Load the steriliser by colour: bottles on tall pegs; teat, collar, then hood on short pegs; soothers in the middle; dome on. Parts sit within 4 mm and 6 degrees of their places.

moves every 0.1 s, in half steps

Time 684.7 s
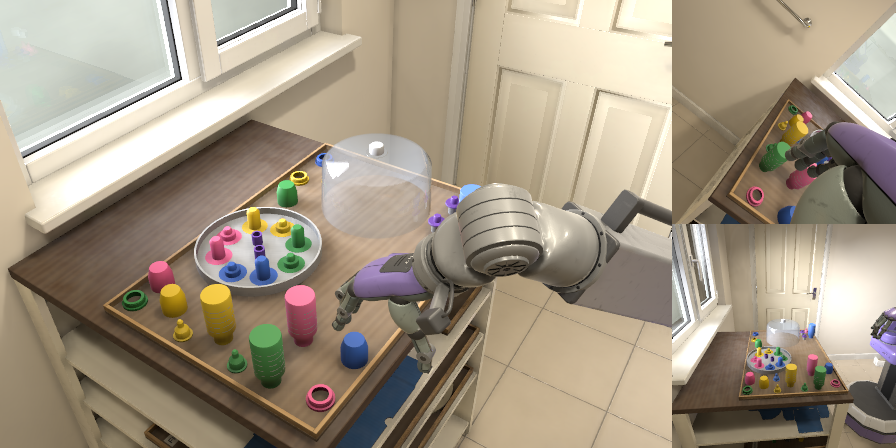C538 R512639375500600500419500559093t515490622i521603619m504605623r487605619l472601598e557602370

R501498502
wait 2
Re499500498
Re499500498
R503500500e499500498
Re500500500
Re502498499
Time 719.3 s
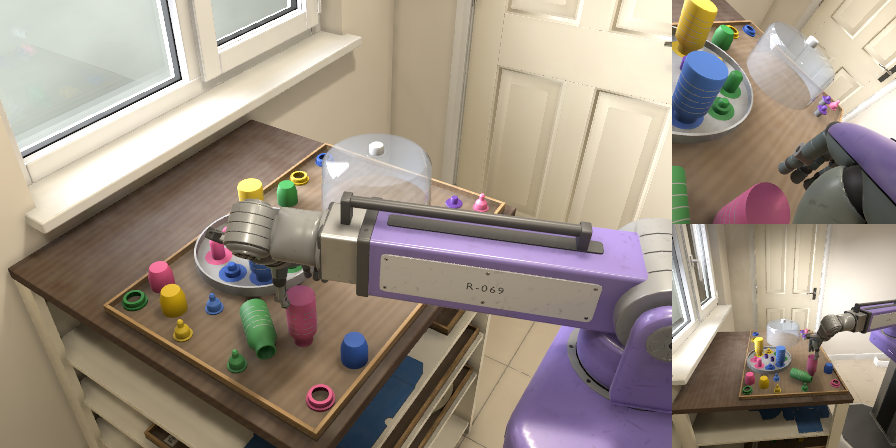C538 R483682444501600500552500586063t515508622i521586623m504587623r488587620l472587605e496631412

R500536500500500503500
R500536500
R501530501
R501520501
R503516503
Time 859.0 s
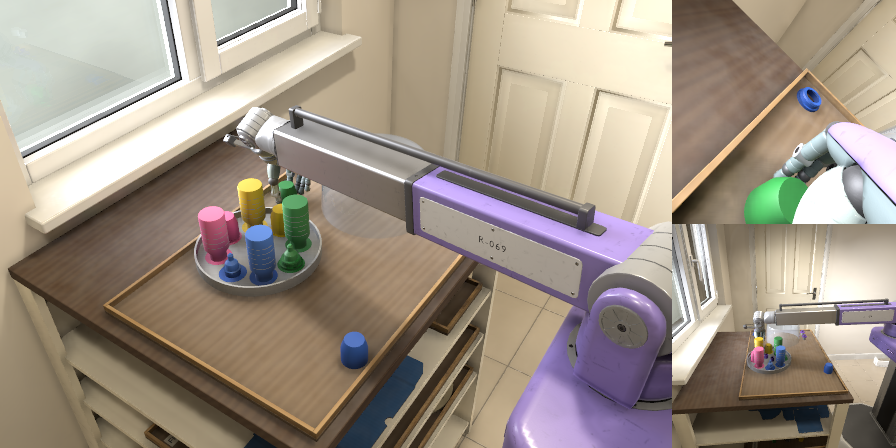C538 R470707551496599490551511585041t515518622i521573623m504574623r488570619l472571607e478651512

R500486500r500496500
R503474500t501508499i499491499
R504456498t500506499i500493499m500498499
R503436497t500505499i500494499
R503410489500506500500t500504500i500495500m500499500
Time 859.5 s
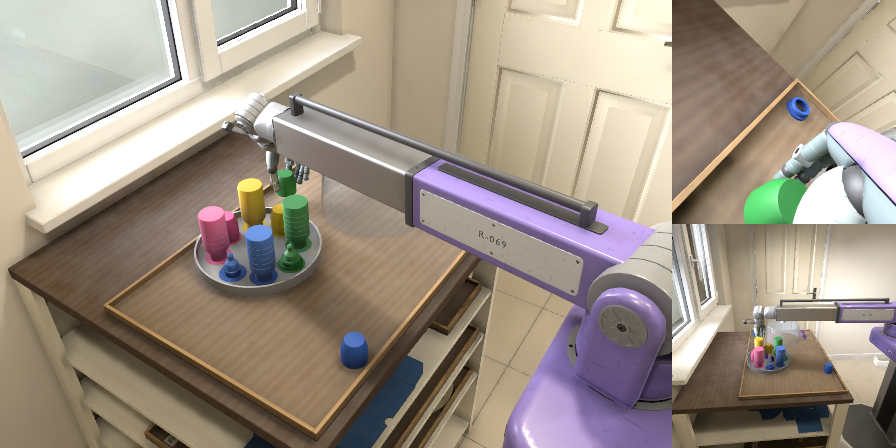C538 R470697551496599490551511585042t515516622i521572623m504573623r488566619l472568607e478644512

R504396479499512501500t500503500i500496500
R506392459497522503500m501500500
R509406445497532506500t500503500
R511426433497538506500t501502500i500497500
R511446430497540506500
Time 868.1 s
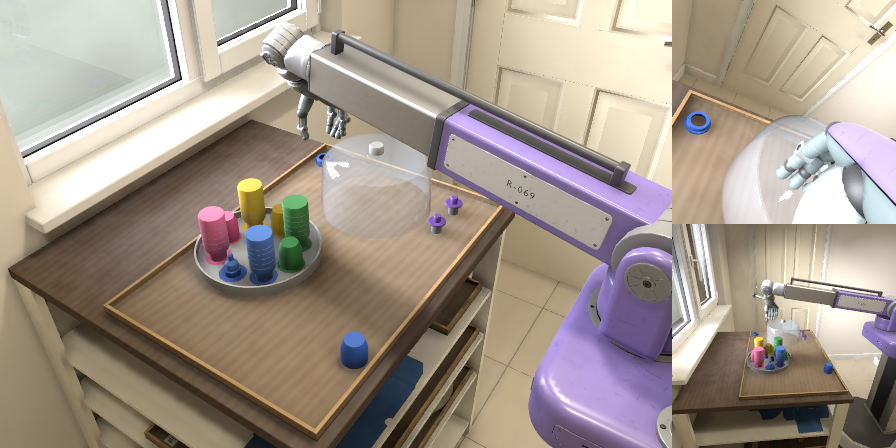C538 R490666550486599493579515559049t515516622i521580623m504580623r488580620l473580607e495615516

R501520609507440487500
R500530608508440488500
R501542606510442490500l500501500
R501556598511446491500
R502568590511450491500
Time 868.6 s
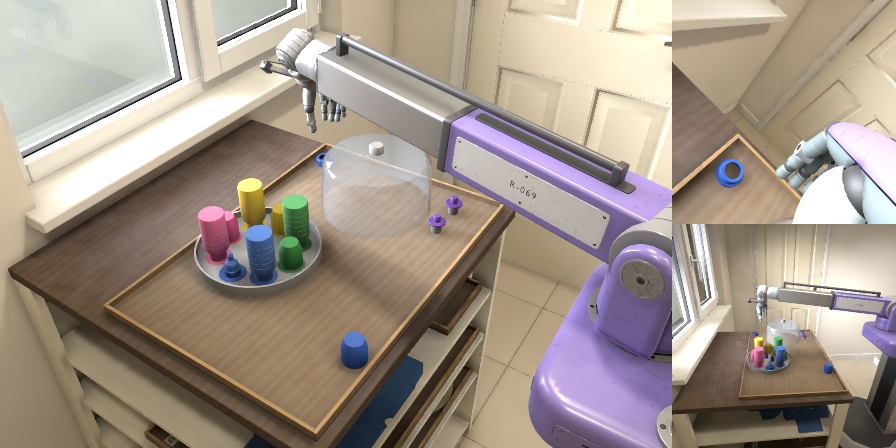C538 R490675576500600495543505590050t515515622i521580623m504580623r488580620l473582606e499625533

R502582576510454496500
R503590566508462497500
R501590551507470498500
R502582538507478498500
R502566524504486498500
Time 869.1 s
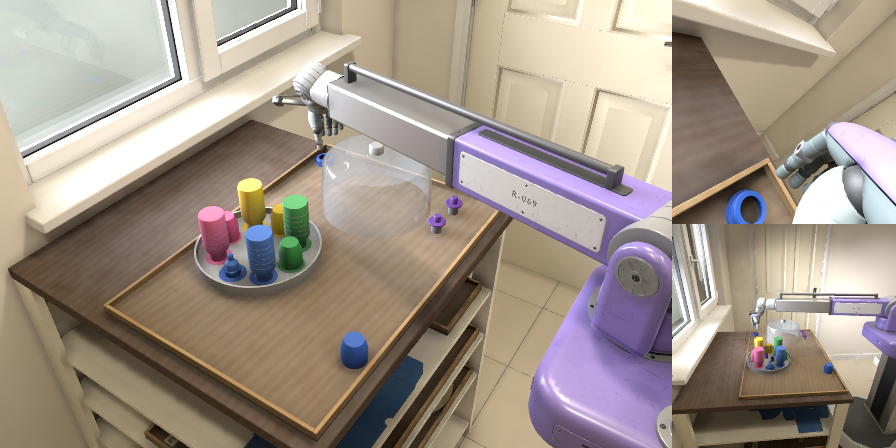C538 R490696592505600501514498599050t515515622i521580623m504580623r488580620l473582606e503645543

R502546513503492500500
R500522506503496500500
R501508501
hold
R501498499
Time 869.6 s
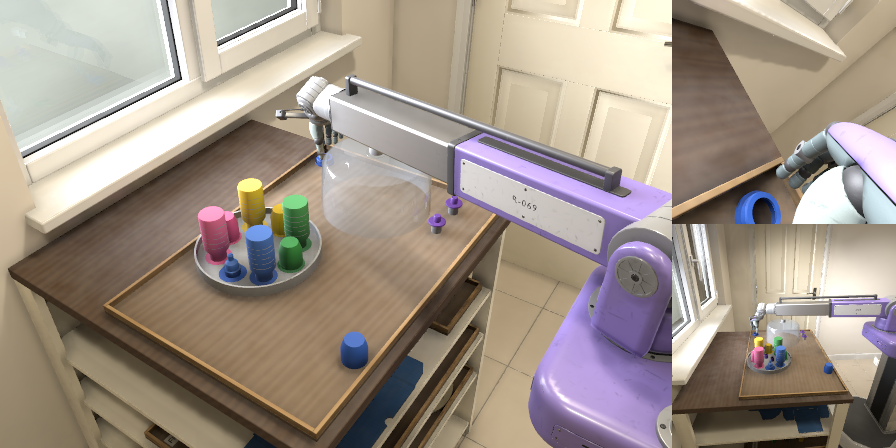C538 R491703594505600503510497599050t515515622i521580623m504580623r488580620l473582606e504651544

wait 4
R500496497
hold
hold
hold
R503506500
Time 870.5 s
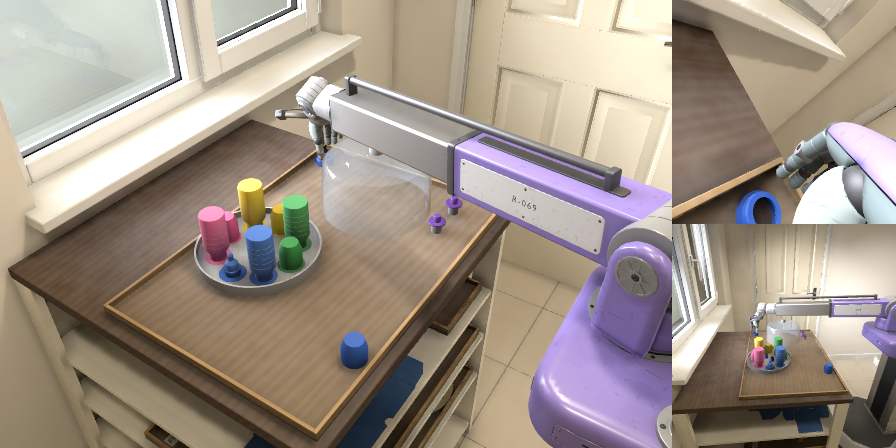C538 R490703593505600503511497599050t515515622i521580623m504580623r488580620l473582606e504651544

R501514499
R501522499
R501522499
R504518498
R504514498
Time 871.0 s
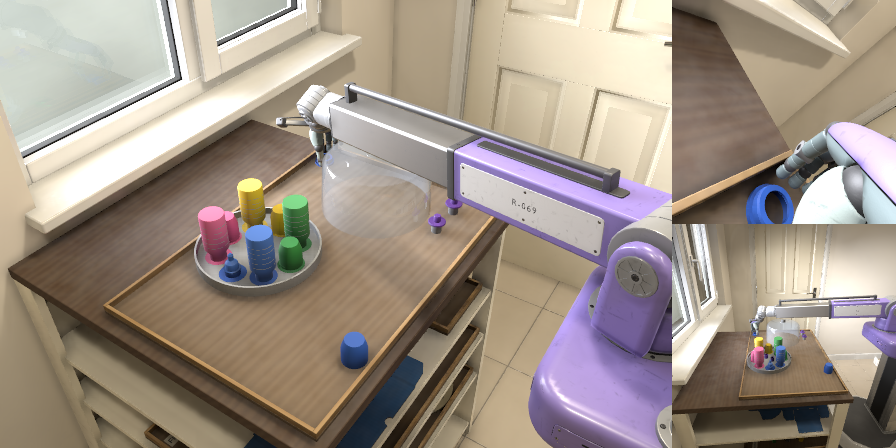C538 R490708593505600503511497599050t515515622i521580623m504580623r488580620l473582606e504655544

R501510499
R500508500t500501500i500498500m500498500r500498500l500498500
Rt500505500i500495500m500495500r500495500l500495501
R501500499l500496501
Rt500504500i500495500m500495500r500495500l500494501
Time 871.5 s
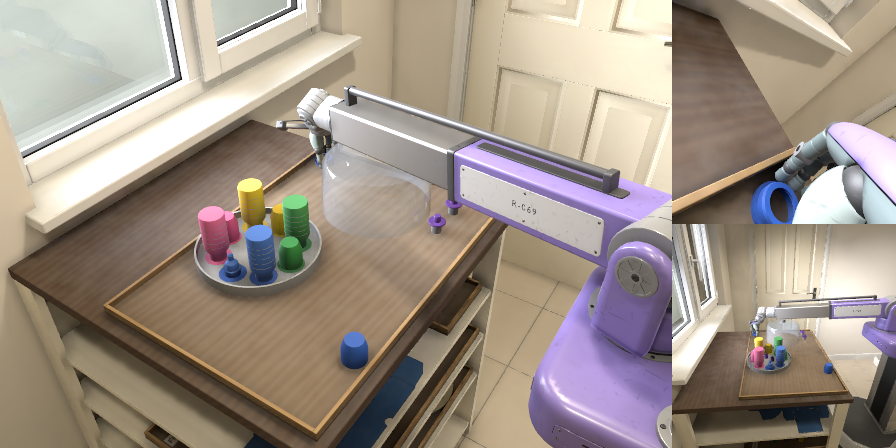C538 R490710593505600503511497599042t515518622i521576623m504576623r488576620l472578607e504657544

Ri500495500m500495500r500495500l500497501
Ri500495500m500495500l500496500
Rt500503500m500497500l500498500
Rt501506499m500499500r500496500l500496500
Rt501508498i500497499l500496500
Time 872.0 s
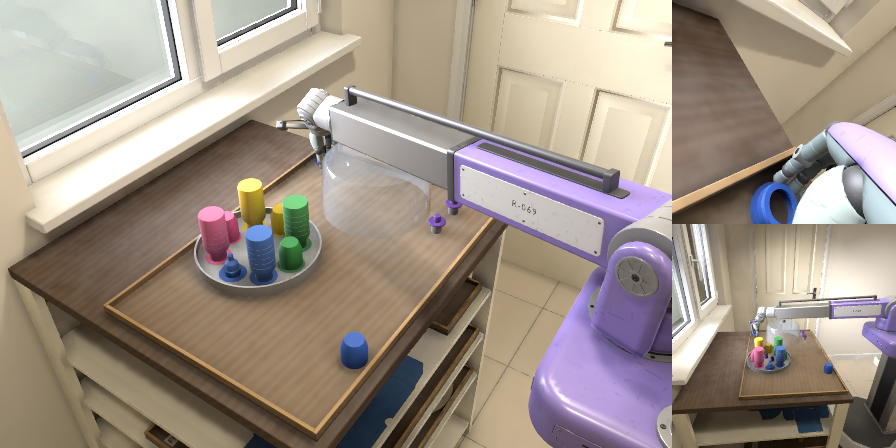C538 R490710593505600503511497599038t515519622i521572623m504572623r488570620l472572608e504657544

R503498500t501510498i500495499m500498499r500495500l500495500
R503496500t500508499m500496499l500496500
R501486499
R501476499t500508499i500494500
R501456499t501510498i500494499m500496499
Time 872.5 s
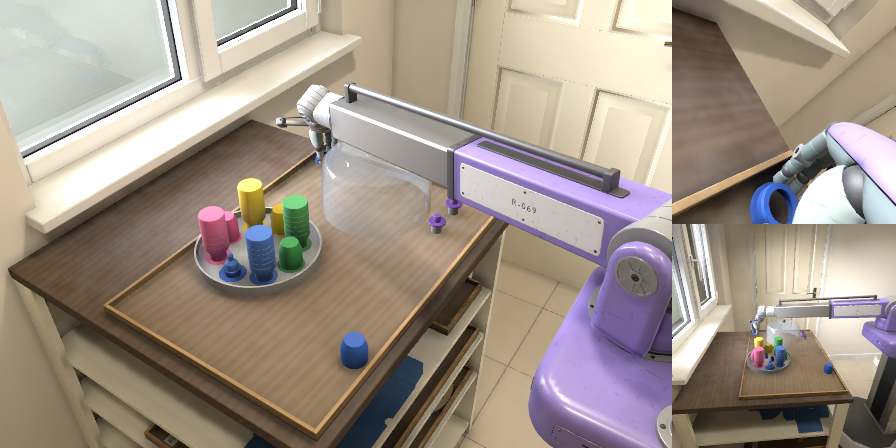C538 R490707593505600503510497599035t515521622i521571623m504572623r488566620l472568608e504655544

R501438496499498501500t501511498i500493499m500495499r499499500l500499500
R497412486499488501500t501513497i499492499m500494499r499498500
R491398472500478500500t501514497l500499500
R483398451501462499500t501512497r500499500
R477414437501450499500t501511498i500494499m500495499l500499500
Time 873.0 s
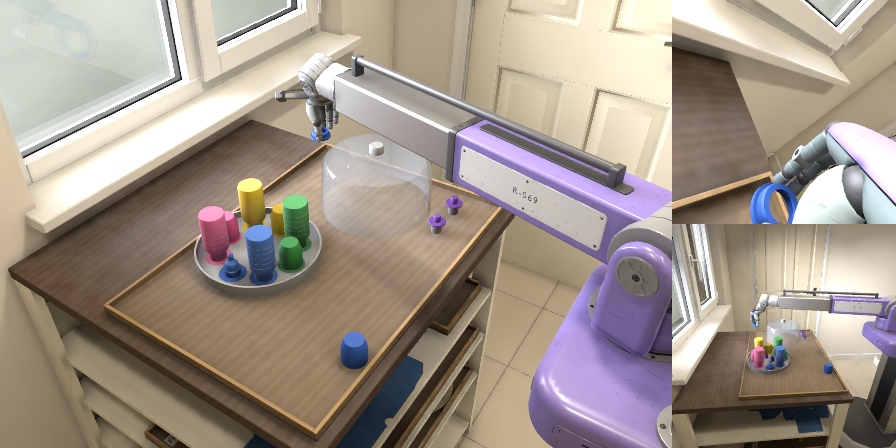C538 R488686587505600504492497600034t515522622i521570623m504571623r487564620l472567608e506638539

R473430427500442500500t500509498m501496499
R471444423500440500500t500507499i500495499
R471456423500440500500t500506499i500496499m501497499
R471464423500440500500t500505499i500497500m500497499
R471472423500440500500t500504499i500498500
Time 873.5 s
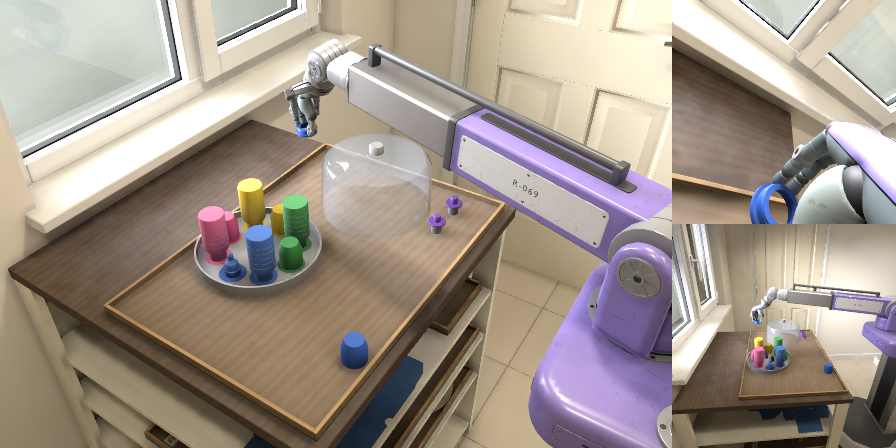C538 R480674569503600506445496584035t515521622i521570623m504571623r487564620l472566608e513626526

R471476423500438500500
R473480424500438500500
R471484423500438500500t500504500
R471486423500440500500t500503500m500498500
R471488423500440500500i500499500
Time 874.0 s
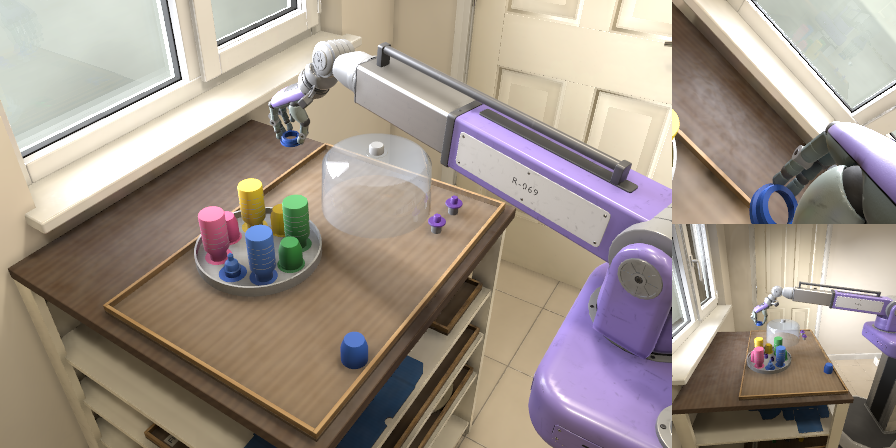C538 R473670550500600509411496546035t515520622i521570623m504571623r487564620l472566608e516623517

R470492424500440500500
R470494424500440500500
R473496424499438501500t501503499
R473496424497438500500
R473498424499440499500
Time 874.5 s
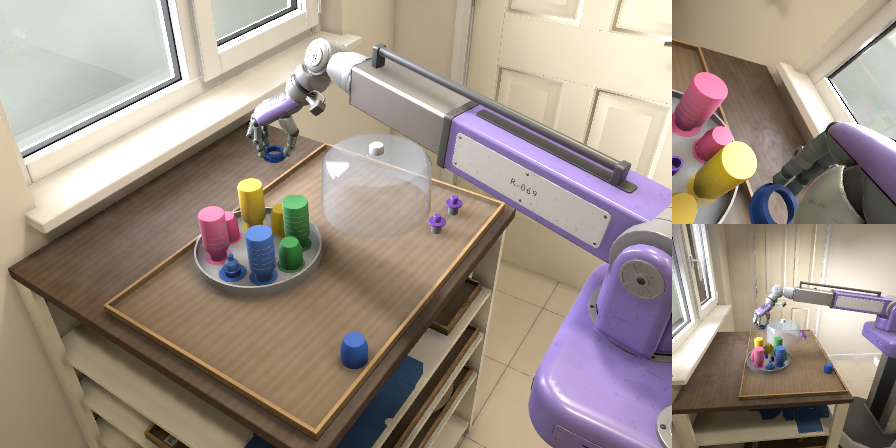C538 R466669532496600509400496497036t515520622i521571623m504571623r487564620l472566608e513621514

R470500424500440500500
R471502423500438500500t500502500
R470504424499438501500
R470506424500440500500
R471508426500440500500
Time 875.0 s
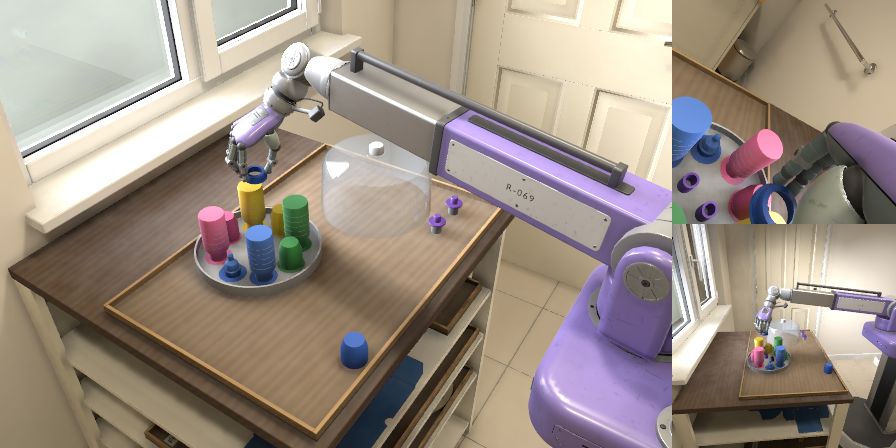C538 R458670513492599507415497448036t515520622i521570623m504571623r487564620l472566608e504622510

R473510424500440500500
R473512424499438501500
R471514426499440501500
R473516427500440500500
R474518431500446500500
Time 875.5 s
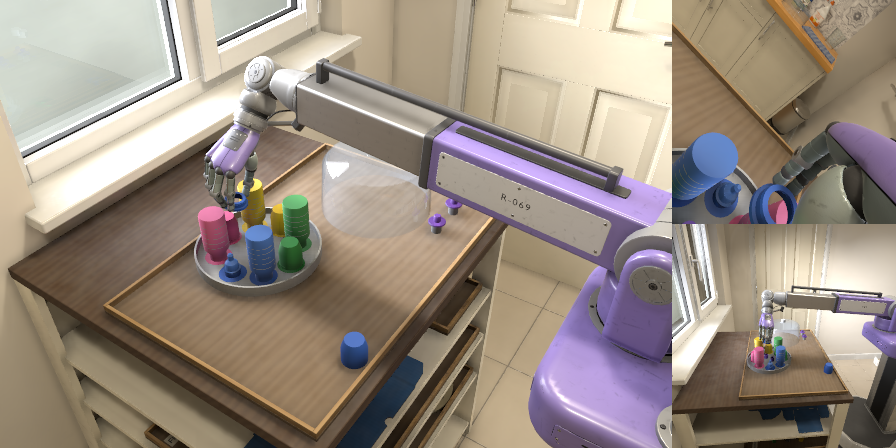C538 R451673495488599503451497413036t515520622i521570623m504571623r487564620l472566608e489624505

R477516440499452499500
R483514454499462499500
R489512468500474500500
R497508483499486501500
R500502494
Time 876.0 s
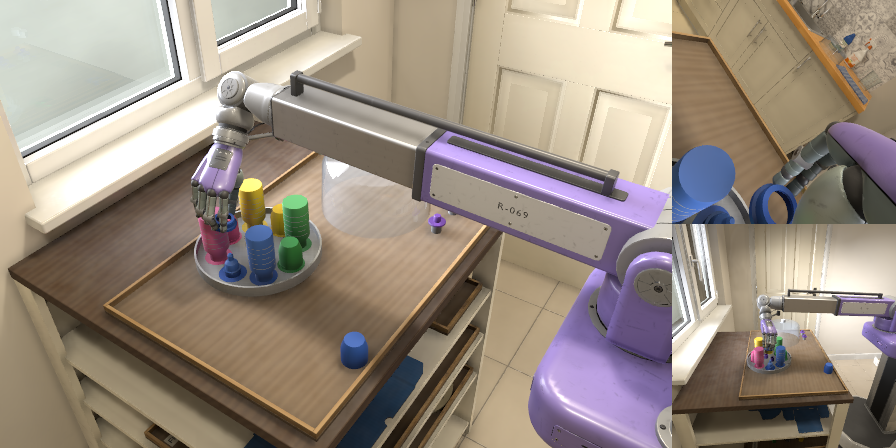C538 R447676486488599500474496404036t515520622i521570623m504571623r487564620l472566608e478628499

hold
hold
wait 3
R504498501
hold
hold
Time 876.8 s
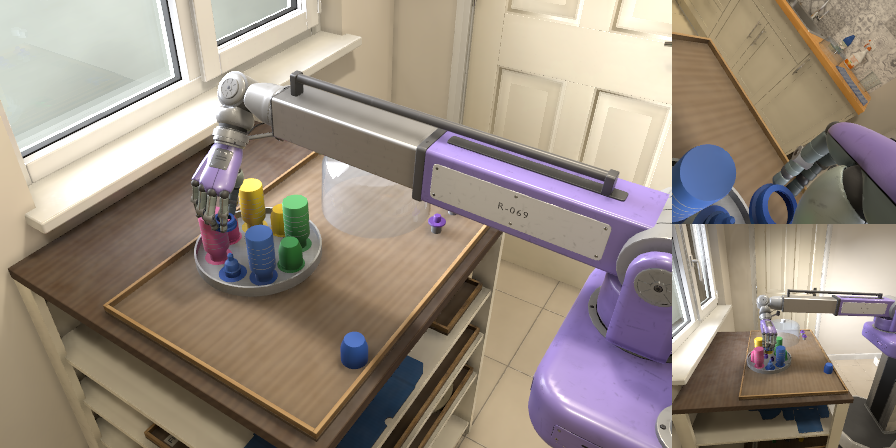C538 R447676486488599499473496404036t515520622i521570623m504571623r487564620l472566608e478628500

hold
R504512498501500499500
R504530498
R503546497501500499500
R503556497501500499500
R503564497503500497500
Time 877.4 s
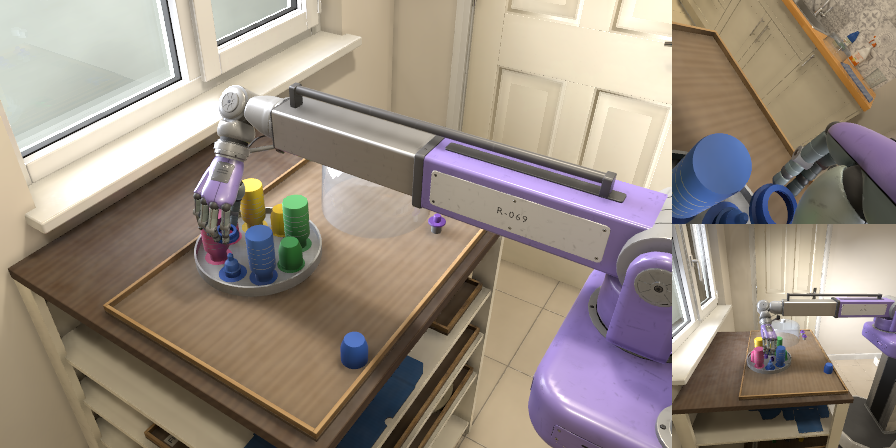C538 R447685486489599500473497404036t515520622i521570623m504571623r487564620l472566608e477635499

R503568497
R503560497501500499500
R501548499
R503534500
R503526500
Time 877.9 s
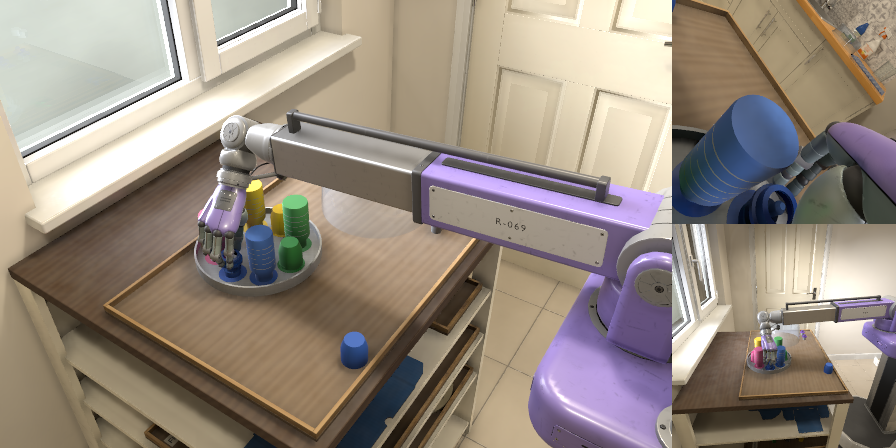C538 R447699485491600501473498404036t515520622i521570623m504571623r487564620l472566608e477647498

R503520500
R503516500
R503510500
R503506500
hold
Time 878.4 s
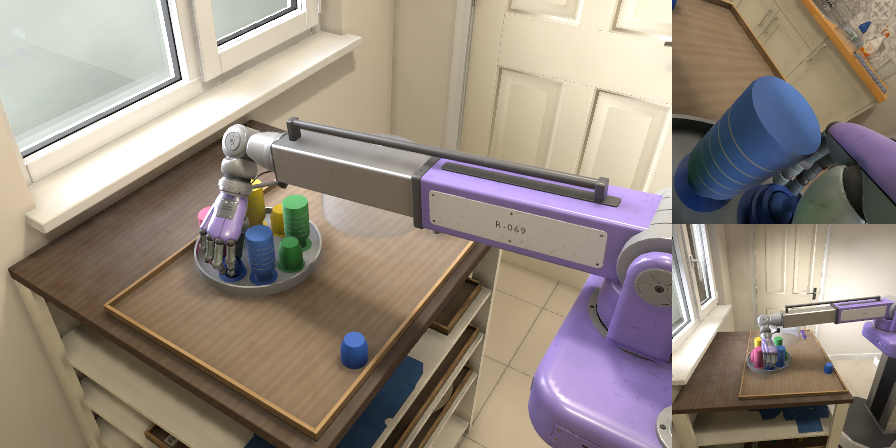C538 R447703485491600501473498404036t515520622i521570623m504571623r487564620l472566608e477650498

hold
hold
R503502500
R503506500
R503508500
R503506500m500499500
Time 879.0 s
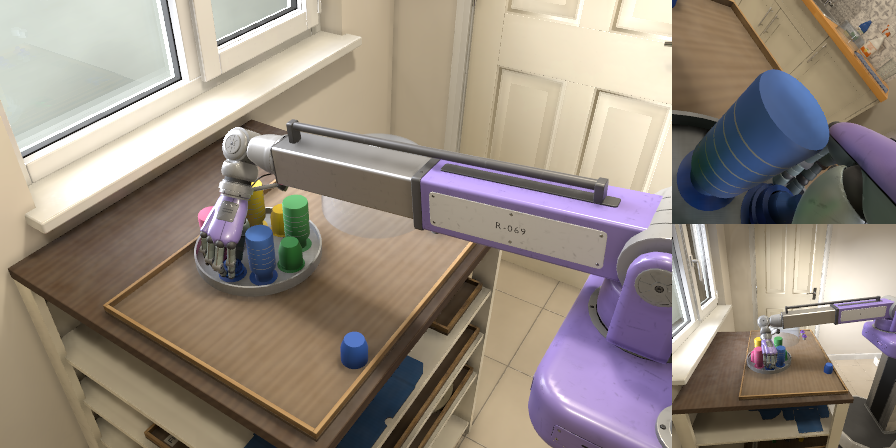C538 R447704485491600501473498404036t515520622i521570623m504571623r487564620l472566608e477651498

R503504500t500501500i500499500
Rt500499500i500501500m500501500
Rr500501500l500501500
Rt500499500i500502500m500501500r500502500l500502500
Rt500498500m500502500
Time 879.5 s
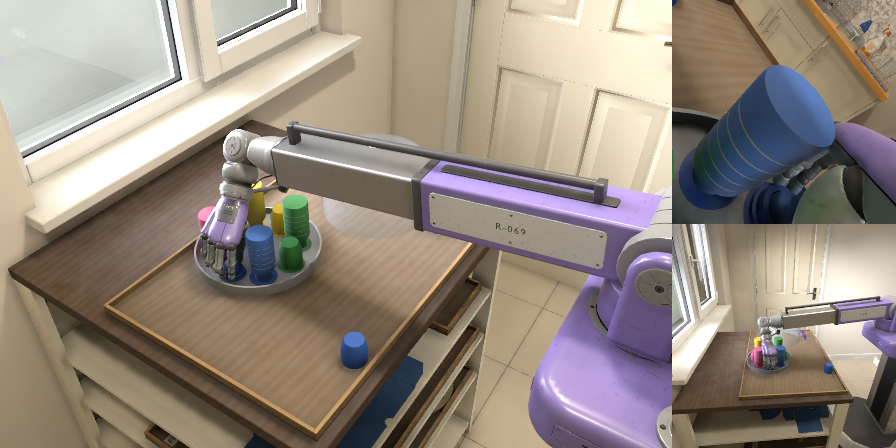C538 R447705485491600501473498404038t515519622i521571623m504572624r487565620l472567608e477652498

Rt500496500i500503500m500503500r500504500l500504500
Rt500495500i500507500m500507500r500509500l500509500
Rt500498500r500511500l501509500
Rt500501499m500503499r500509500l501507499
Ri500501499l500505499
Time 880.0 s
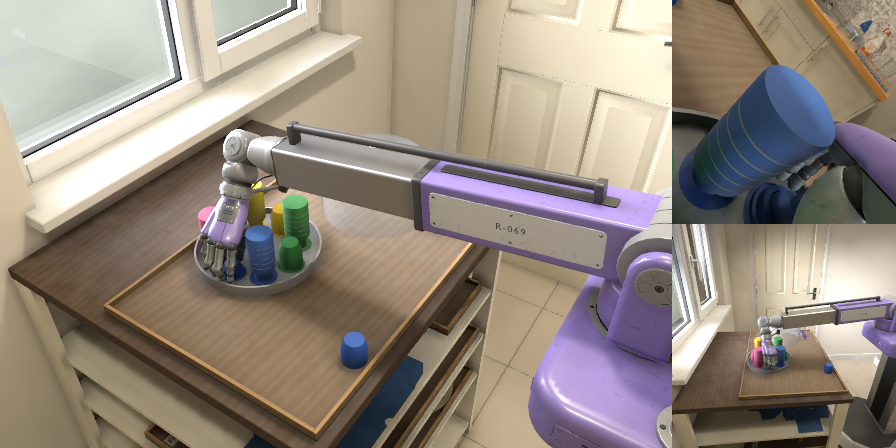C538 R447705485490600501473498404048t515515622i521578623m504579623r487577620l473577607e477652498

Rt500502500
R501496501
R501484501
R503468500
R503442500
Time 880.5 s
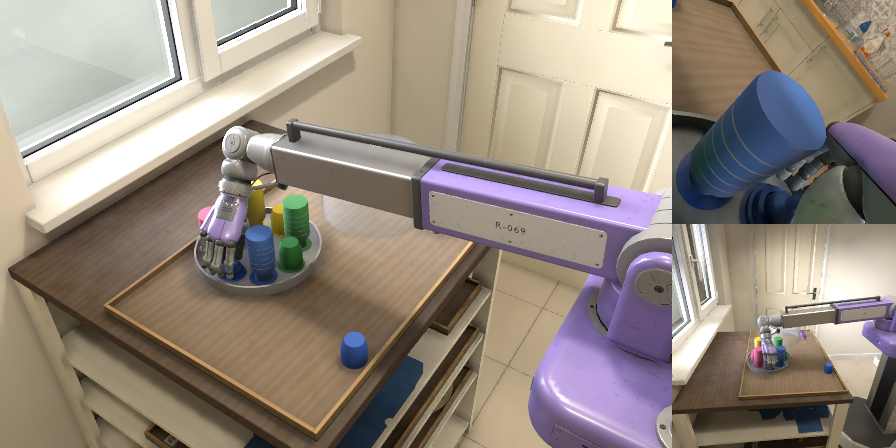C538 R447703486490600501473499404046t515517622i521578622m504578623r487578620l472580607e477650498

R504422498t500498500i500502501m500502500r500502500l500502500
R508402494t500495500i500505501m500505500r500506500l500505499
R517390488500498500500t500494500i500505500m500506500l500506499
R533392471500494497500
R553408454500490497500
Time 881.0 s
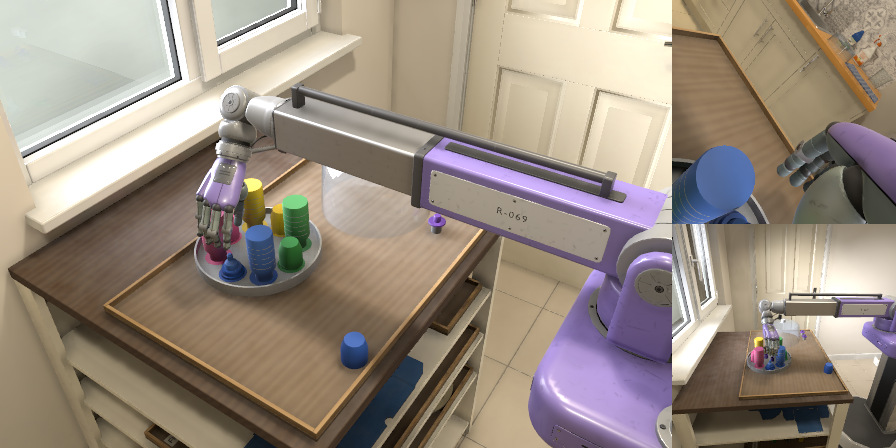C538 R450680483491600501475499403057t515512622i522583623m504584623r487584620l472585606e479630496

R572440436500488497500
R585470426500486497500
R589498422498486496500
R590516420498484496500
R590530420498484496500
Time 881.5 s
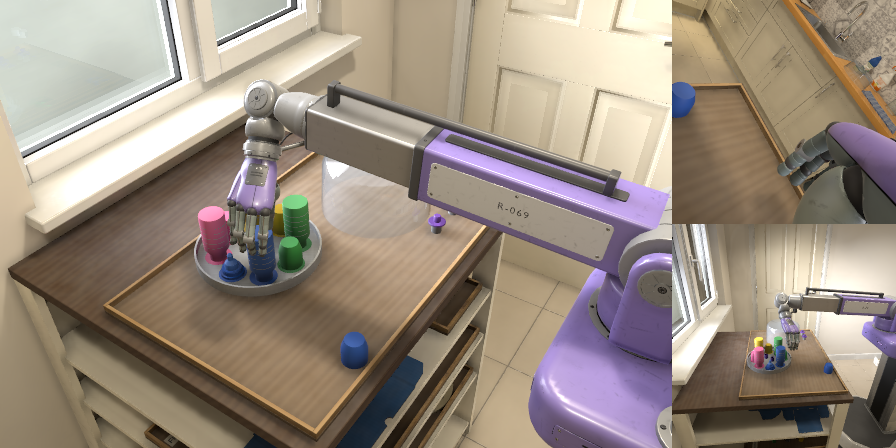C538 R469673466493600501486500401058t515511622i522584623m504584623r487584620l472586605e494625480

R589538422500484494500
R586544422500486494500
R583546425498486496500
R585550426498486496500
R580550427500486497500
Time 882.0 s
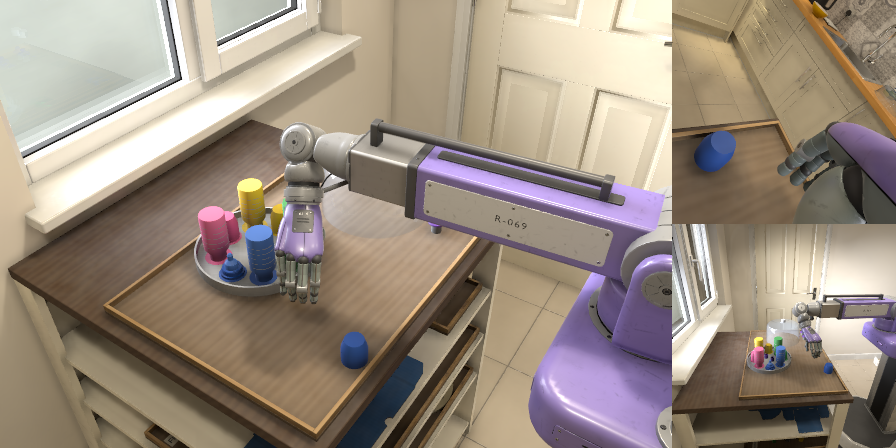C538 R490684447496600500498500400058t515511622i522584623m504584623r487584620l472586605e511634462

R573548435500488497500
R565540443500488497500
R551532458500490497500
R536522471
R518510484499498499500
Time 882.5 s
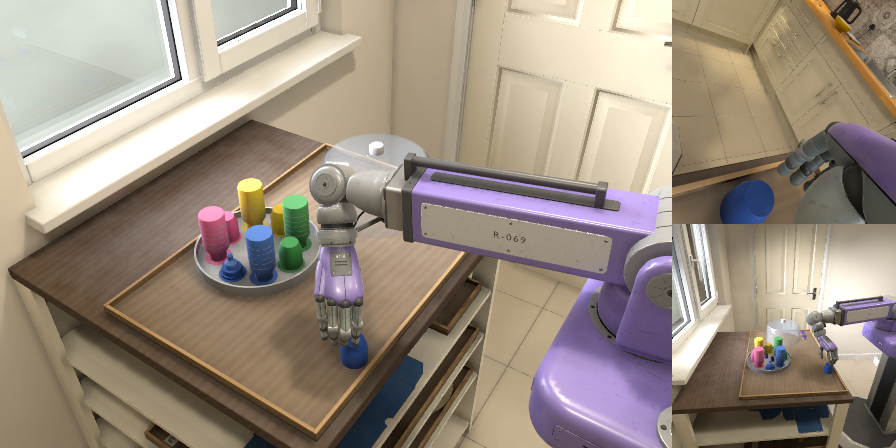C538 R504694434498600500507501400058t515511622i522584623m504584623r487584620l472586605e522641450

hold
hold
R501500501
hold
hold
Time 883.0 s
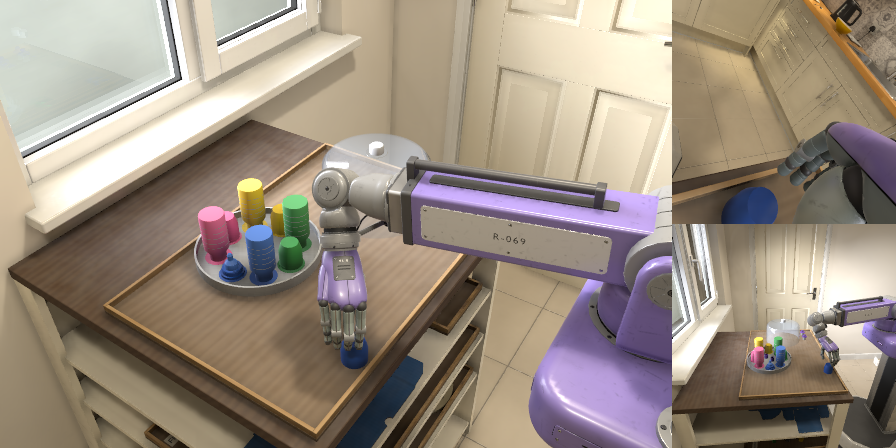C538 R505694433498600500507500400058t515511622i522584623m504584623r487584620l472586605e523642450

hold
hold
R500500503
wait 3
R504510498
R506522497
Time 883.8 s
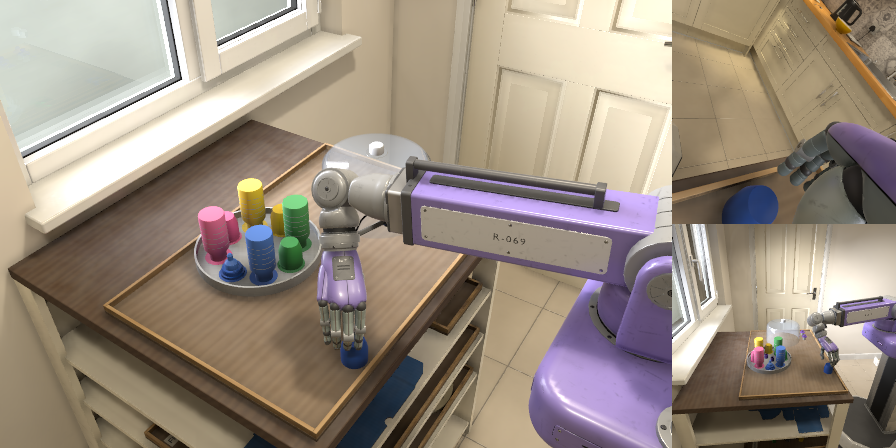C538 R505695433498600500507500400058t515511622i522584623m504584623r487584620l472586605e522642450

R506532497
R507536498
R507534498
R507530498
R504522498
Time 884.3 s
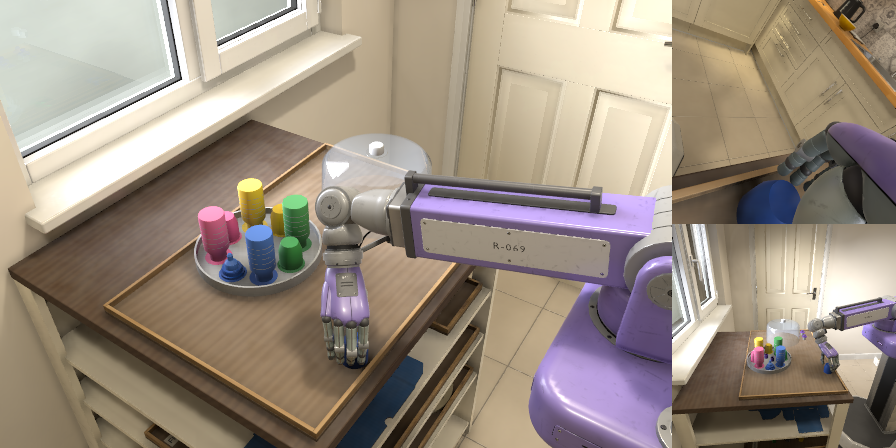C538 R506703433498600500507500400058t515511622i522584623m504584623r487584620l472586605e523649449

R503516500
R501510501
R501506501
R501504501
hold
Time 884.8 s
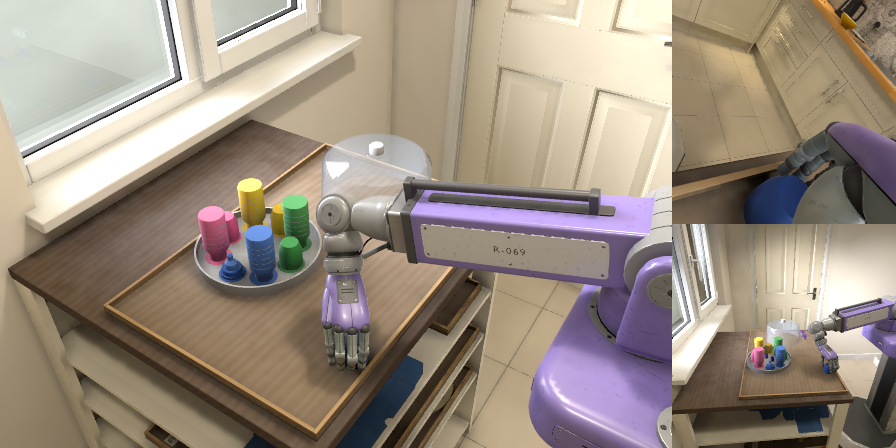C538 R506706432498600500507500400058t515511622i522584623m504584623r487584620l472586605e523651449

Rt500504500i499494500m500497500r500497500l500497501
Rt500506500i499492500m500495500r500495500l500495501
hold
Rt500503500i500496500m500495500r500495500l500496501
Rm500495500r500495500l500499500
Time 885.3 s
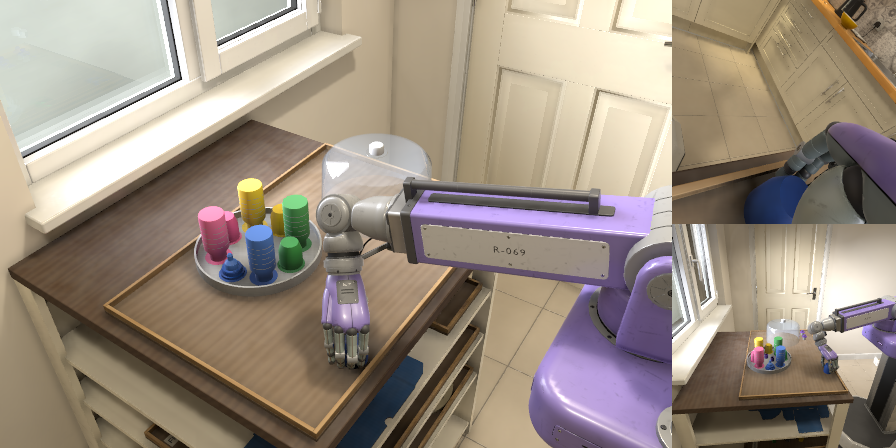C538 R506707432498600500507500400046t515516622i521576623m504579623r487579620l472581606e523652449

Rl500498501
Rt500502499i500499500l500497500
Rt500503499
Rt500502499r500498500l501496501
Rt500506499i500497500m500498500r500496500l500495501
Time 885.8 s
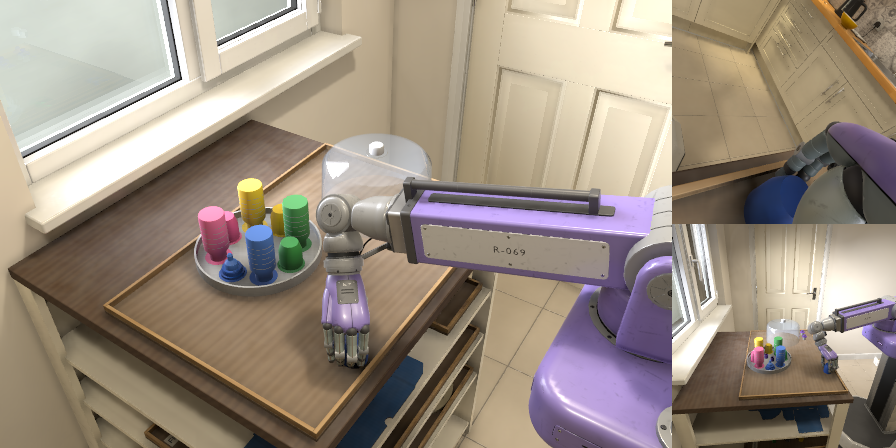C538 R506707432498600500507500400043t515517622i521576623m504576623r487575620l472577607e523652449

Rt501510498i500494499m500497499
Rt501511498m500496499
R503498500t501511498i500493499m500495499r500498500l500498500
R503496500r500498500
R501490501i500493500
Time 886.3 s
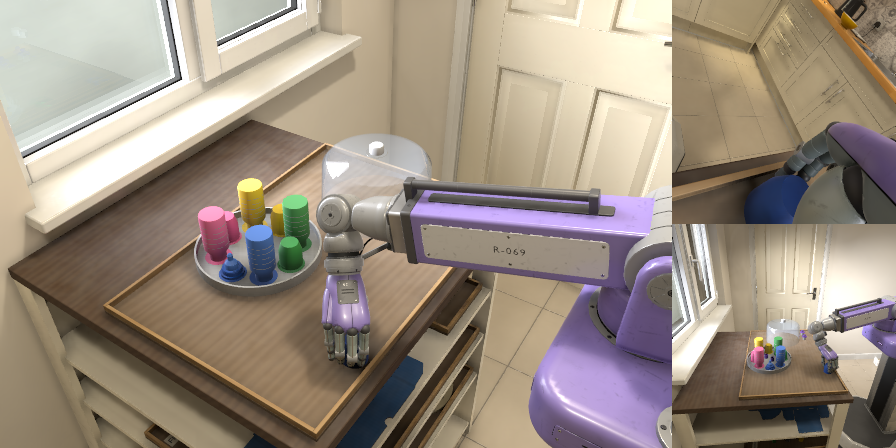C538 R506706432498600500507500400041t515519621i521575622m504575623r487570620l472572608e524651449

R500482503
R496466504
R490448507
R476434522500502500500t500509499i500495499
R456424543500504500500t500507499i500496499m500497499
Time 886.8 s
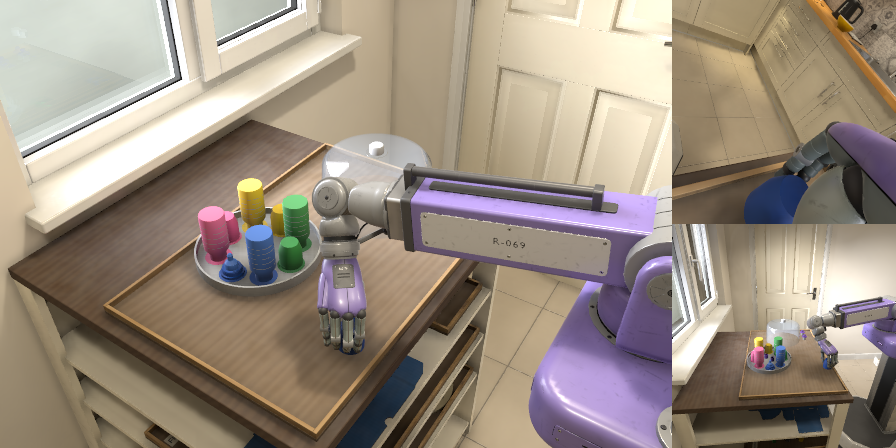C538 R504697434498600500507500400041t515519621i521574623m504575623r487569620l472571608e522644451

R436424561500508500500t500506500
R427428568500510500500i499497500
R424434571501510501500t500507499i499496500
R423438575501510501500t500508499
R421444577501510501500t500507499
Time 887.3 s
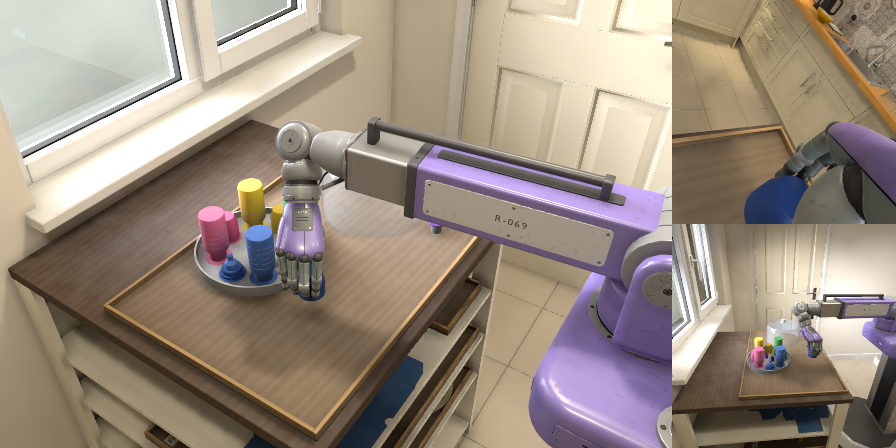C538 R486680450498600500499500400041t515518622i521575623m504575622r487569620l472571608e506630465

R420448578500512503500t500505499i500497500m501498500
R418456577502512504500t500504499i500498500
R416462580503514506500t500503499
R414474581503514506500t500502500i500498500m500498500
R413484583502512504500
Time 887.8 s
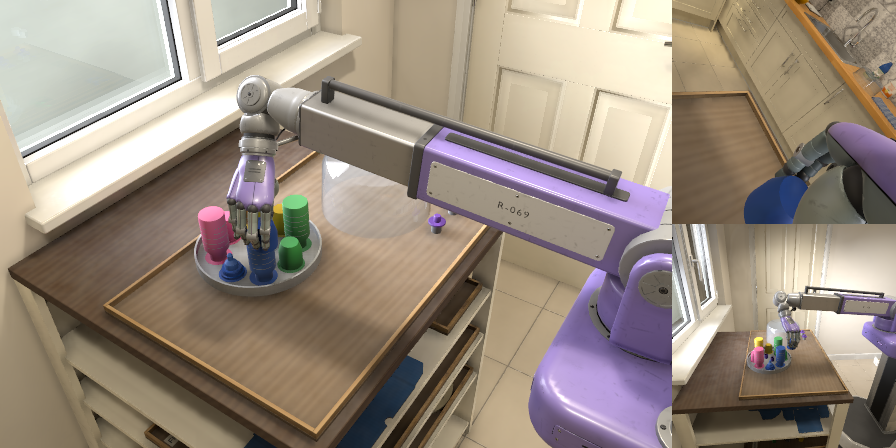C538 R465670469496600502489501401042t515517622i521575623m504575623r487569620l472571608e488621483

R417498578501510501500
R424510571500508500500i500499500m500499500
R440518557499506499500
R458520541499502499500t501502500
R477516525500500497500
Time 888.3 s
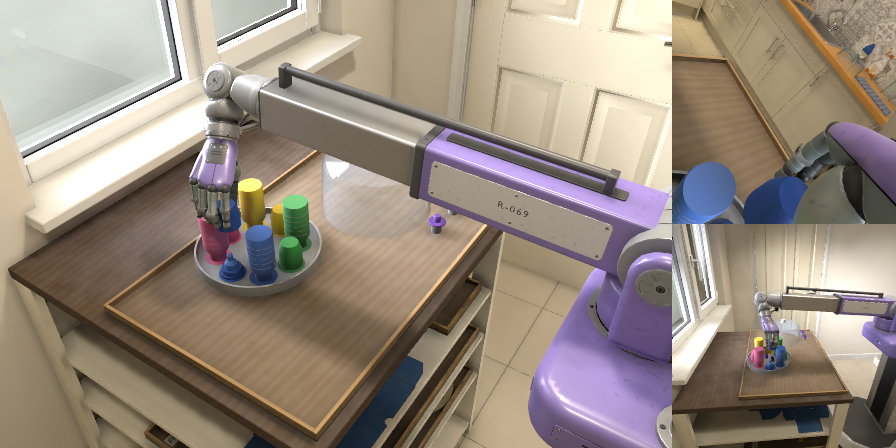C538 R448673485497600501483500401043t515517622i521575623m504575623r487569620l472571608e472623499

Ri500500499
hold
hold
Rt500504499i500498500
Rt500508498i500496500m500498499
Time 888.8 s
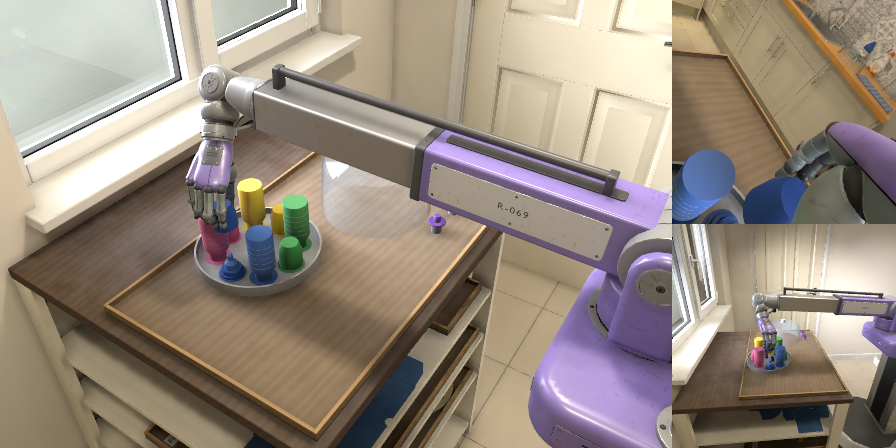C538 R447674486498600501483501401043t516517622i521575622m504575623r487569620l472571608e470624500

Rm500497499
Rt500508499i500495500m500496499r500499500l500499500
Rt500509499i500494500m500495499
hold
R503496500t500508498m500496499
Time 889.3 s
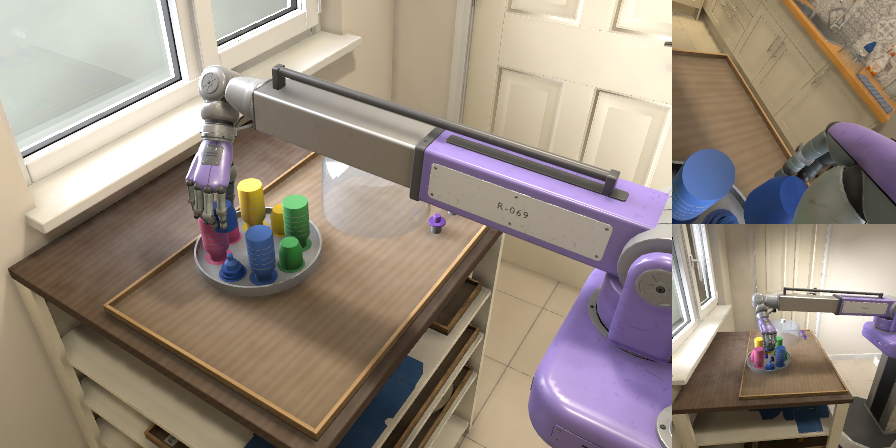C538 R447674486498600501483501401041t515518622i521574623m504575623r487569620l472571608e470624500

Rt500506499i500497500
Rt500504499m500497499
R503500500t500503500i500498500m500498500
R503512500t500502500
R504530498499500501500i500499500
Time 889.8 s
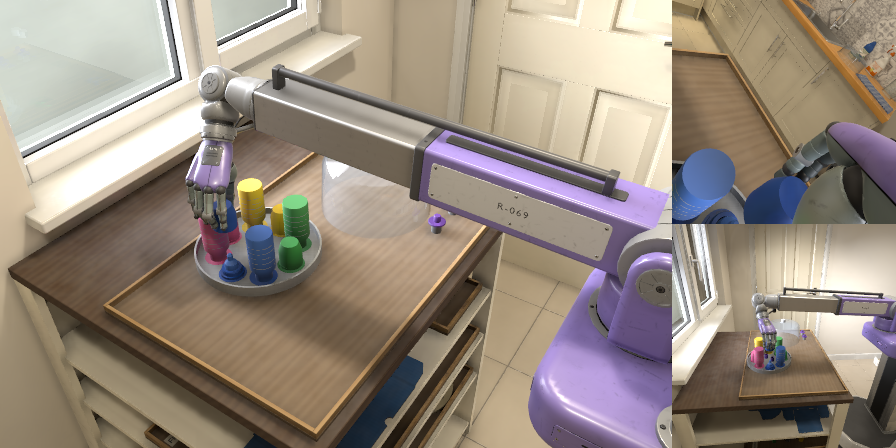C538 R447675486498600501483501401042t515517622i521574623m504575623r487569620l472571608e470625500

R504550498
R503564500497500500500
R503572500t500502500m500499500
R501570499
R501560499
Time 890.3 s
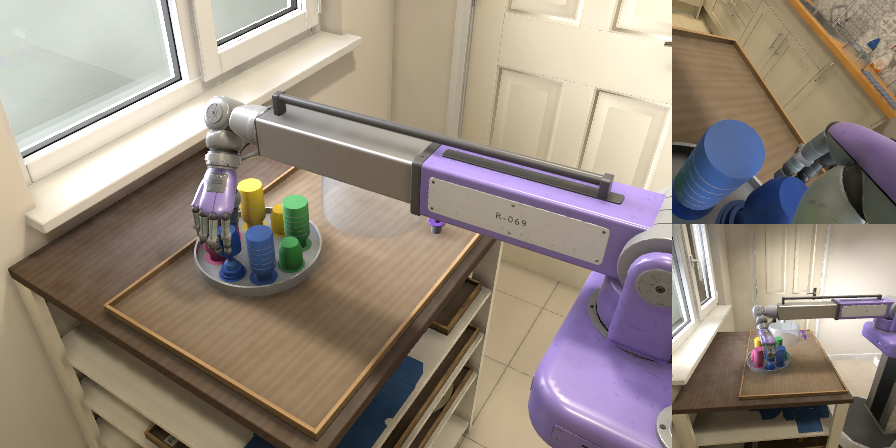C538 R447690486498600499483499401043t515517622i521574623m504575623r487569620l472571608e470639500

R503548500
R503536500499500501500
R503528500
R503518500
R503514500
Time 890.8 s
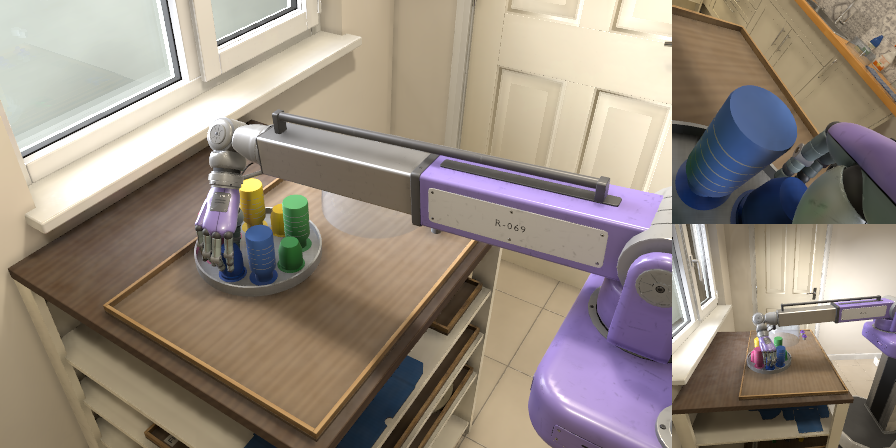C538 R447700486498600499483498401043t515517622i521574623m504575623r487569620l472571608e470647500

R503510500
R501506501t500502500i500499500
R501502501t500501500i500499500m500499500
Rt500499500i500501500m500501500
Rr500501500l500501500
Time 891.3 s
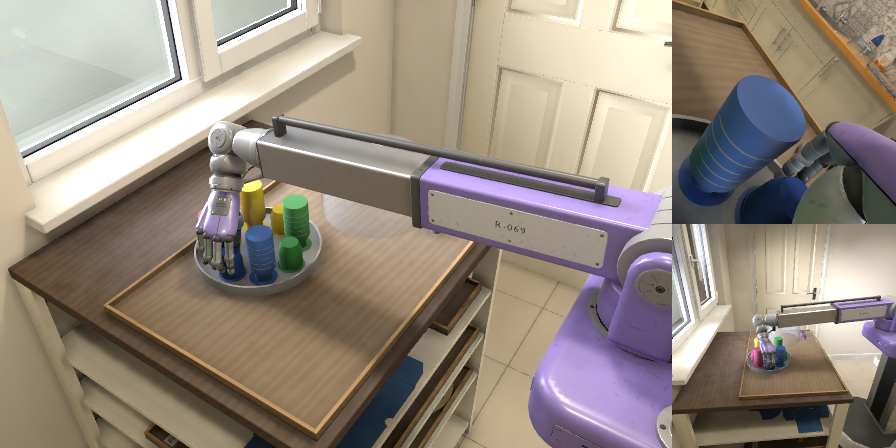C538 R447702486498600499483498401043t515516623i521575623m504575623r487569620l472571608e470649501

Rt500499500i500502500m500502500r500502500l500502500
Rt500498500
Rt500497500i500504500m500504500r500505500l500505500
Rt500495500i500507500m500506500r500511500l500511498
Rr500512500l500511498
Rt500499499
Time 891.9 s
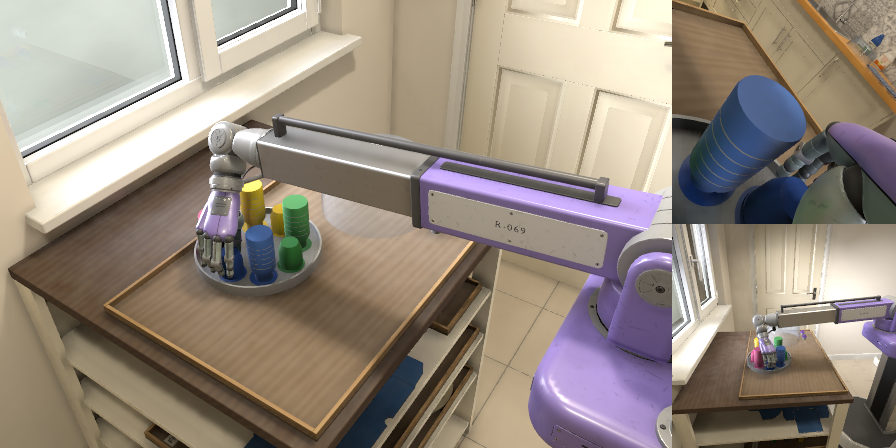C538 R447702486498600499483498401055t515512623i521582623m504581624r487579620l472581607e470649500

R503494500m500501499
R503484500
R503468500
R503444500
R504420501i500502499m500499500r500498500l501498500
